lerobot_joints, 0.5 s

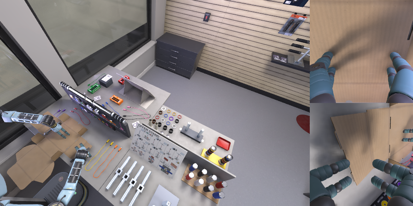R joints 41 57 -59 97 90 -58 -51, 478 -181 823, 12 54 -83, 19 81 56, 37, tips 19 -27 111, 19 27 111, -19 26 111, -19 -26 111. L joints 73 34 -97 88 76 -73 -34, 486 143 794, 1 0 -100, 1 100 0, 112, tips 19 66 131, 19 -66 131, -19 -66 131, -19 66 132. Torso joints 693. Base. Camera 481 -839 1930, 53 31 -79, 53 -85 3
{"right_j1.pos": 41.4, "right_j2.pos": 56.8, "right_j3.pos": -59.4, "right_j4.pos": 97.2, "right_j5.pos": 90.2, "right_j6.pos": -57.7, "right_j7.pos": -50.8, "right_grip.pos": 33, "right_thumb_x.pos": 18.7, "right_thumb_y.pos": -26.9, "right_thumb_z.pos": 111.3, "right_index_x.pos": 18.6, "right_index_y.pos": 26.5, "right_index_z.pos": 110.8, "right_middle_x.pos": -18.6, "right_middle_y.pos": 26.1, "right_middle_z.pos": 111.0, "right_ring_x.pos": -18.6, "right_ring_y.pos": -26.3, "right_ring_z.pos": 110.6, "left_j1.pos": 73.5, "left_j2.pos": 34.4, "left_j3.pos": -97.4, "left_j4.pos": 87.5, "left_j5.pos": 76.2, "left_j6.pos": -72.7, "left_j7.pos": -34.3, "left_grip.pos": 100, "left_thumb_x.pos": 18.6, "left_thumb_y.pos": 65.5, "left_thumb_z.pos": 131.0, "left_index_x.pos": 18.6, "left_index_y.pos": -65.6, "left_index_z.pos": 131.2, "left_middle_x.pos": -18.6, "left_middle_y.pos": -65.7, "left_middle_z.pos": 131.3, "left_ring_x.pos": -18.6, "left_ring_y.pos": 65.8, "left_ring_z.pos": 131.6, "t1.pos": 693.3, "forward.pos": 0.0, "left.pos": 0.0, "turn_left.pos": 0.0}

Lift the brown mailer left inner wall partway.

{"right_j1.pos": 39.2, "right_j2.pos": 55.3, "right_j3.pos": -60.1, "right_j4.pos": 93.8, "right_j5.pos": 89.4, "right_j6.pos": -55.3, "right_j7.pos": -54.0, "right_grip.pos": 33, "right_thumb_x.pos": 18.7, "right_thumb_y.pos": -26.3, "right_thumb_z.pos": 111.4, "right_index_x.pos": 18.6, "right_index_y.pos": 26.6, "right_index_z.pos": 111.5, "right_middle_x.pos": -18.6, "right_middle_y.pos": 26.4, "right_middle_z.pos": 111.1, "right_ring_x.pos": -18.6, "right_ring_y.pos": -27.0, "right_ring_z.pos": 110.5, "left_j1.pos": 72.5, "left_j2.pos": 33.7, "left_j3.pos": -97.9, "left_j4.pos": 86.2, "left_j5.pos": 75.8, "left_j6.pos": -71.8, "left_j7.pos": -34.5, "left_grip.pos": 89, "left_thumb_x.pos": 18.6, "left_thumb_y.pos": 61.2, "left_thumb_z.pos": 132.6, "left_index_x.pos": 18.6, "left_index_y.pos": -63.5, "left_index_z.pos": 132.5, "left_middle_x.pos": -18.6, "left_middle_y.pos": -63.5, "left_middle_z.pos": 132.4, "left_ring_x.pos": -18.6, "left_ring_y.pos": 62.7, "left_ring_z.pos": 132.4, "t1.pos": 692.3, "forward.pos": 0.0, "left.pos": 0.1, "turn_left.pos": 0.0}
